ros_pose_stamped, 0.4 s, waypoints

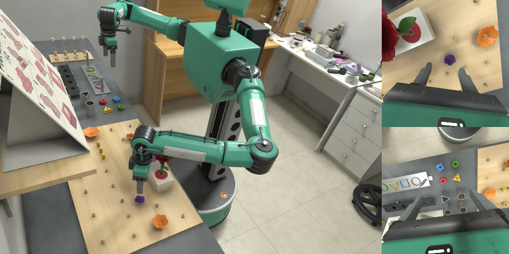R 496 -264 267, 0 0 -100, 2 100 0, 110. L 590 390 111, -1 0 -100, 54 84 -1, 63. Base. Camera 880 1002 922, -47 -63 -62, -86 50 15
right_pose: {position: {x: 0.4958, y: -0.2639, z: 0.2674}, orientation: {x: 0.009, y: 1.000, z: 0.001, w: 0.001}}
right_gripper: {position: 0.1100}
left_pose: {position: {x: 0.5895, y: 0.3903, z: 0.1111}, orientation: {x: -0.282, y: -0.960, z: 0.001, w: 0.007}}
left_gripper: {position: 0.0628}
base: {forward: 0.0000, left: 0.0000, turn_left: 0.000}

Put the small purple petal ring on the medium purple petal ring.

right_pose: {position: {x: 0.4961, y: -0.2641, z: 0.2671}, orientation: {x: 0.009, y: 1.000, z: 0.001, w: 0.001}}
left_pose: {position: {x: 0.5973, y: 0.4021, z: 0.0608}, orientation: {x: -0.285, y: -0.959, z: 0.001, w: 0.002}}
base: {forward: -0.0001, left: 0.0001, turn_left: 0.001}
